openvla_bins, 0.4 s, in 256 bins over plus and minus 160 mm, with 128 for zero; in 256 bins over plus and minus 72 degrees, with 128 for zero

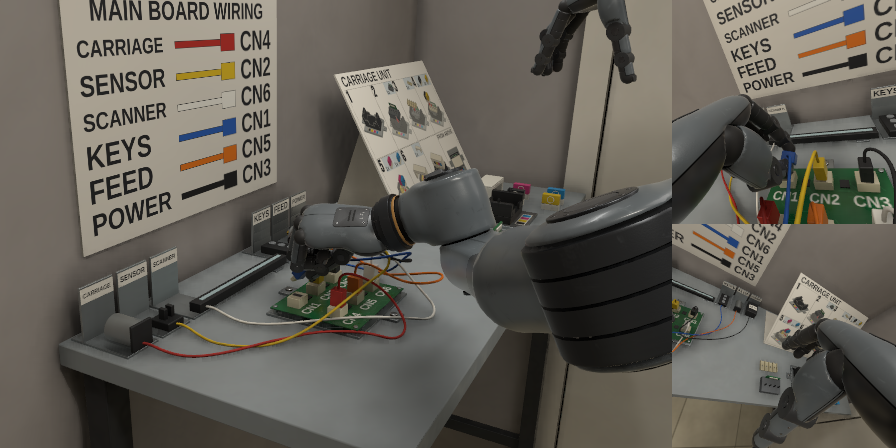R 317 -199 864, -3 95 31, -65 -25 72, 96, tips 17 -13 122, 29 106 123, 6 107 125, -18 107 121. L -37 54 856, -37 65 66, 91 38 14, 0, tips 13 -38 122, 24 -58 125, 6 -44 64, -13 -42 57. Base. Camera 378, 3 -95 -31

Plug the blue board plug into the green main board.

128 128 128 128 128 128 255 128 128 128 128 128 128 128 128 128 128 128 128 128 128 128 128 128 128 0 129 128 127 128 128 128 128 127 127 128 127 127 128 128 128
